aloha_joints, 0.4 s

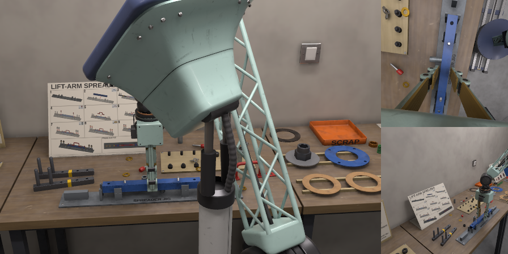R joints 3 27 116 0 36 114, 687 -33 57, 1 0 -100, -89 46 -1, 40. Torso joints 17. Base. Camera -490 549 869, 77 -48 -42, -53 -85 0
[0.051, 0.475, 2.024, 0.004, 0.636, 1.994, 0.23, 0.017, 0.000, 0.000, 0.000]

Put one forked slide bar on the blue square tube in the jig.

[0.043, 0.441, 1.976, 0.005, 0.726, 2.003, 0.20, 0.017, 0.000, 0.000, 0.000]
